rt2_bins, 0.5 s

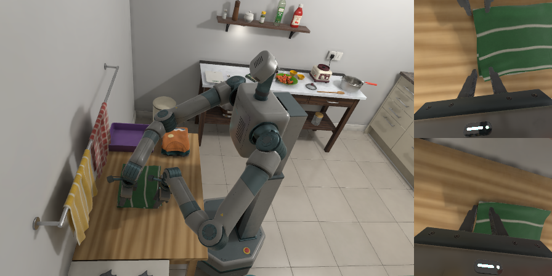R 710 99 55, 23 -15 -96, -11 -99 13, 36. L 543 126 38, 26 -15 -95, -11 -99 12, 36. Base. Camera 639 980 1238, -26 -72 -65, -96 23 13

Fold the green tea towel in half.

0 128 128 121 128 128 128 183 128 127 126 128 128 128 183 128 128 128
